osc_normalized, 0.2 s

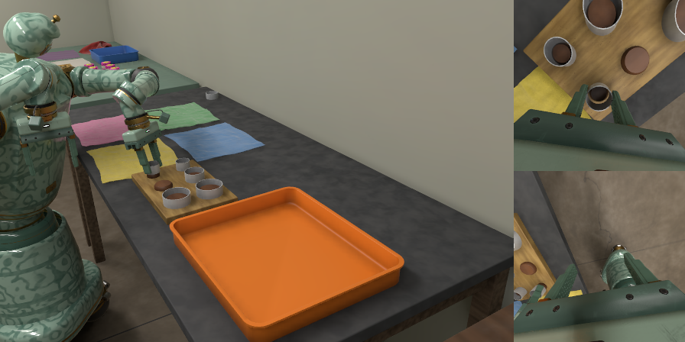R 432 -340 163, 0 -1 -100, -80 -61 0, 86. L 569 -85 53, 21 -6 -98, -27 -96 0, 42. Base. Camera 1096 -1289 606, -16 90 -41, 99 16 -4

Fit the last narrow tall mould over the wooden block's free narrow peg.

[0.000, 0.000, 0.000, 0.000, 0.000, 0.000, -0.56, 0.000, -0.006, -0.038, 0.000, 0.000, 0.000, 0.25, 0.000, 0.000, 0.000]
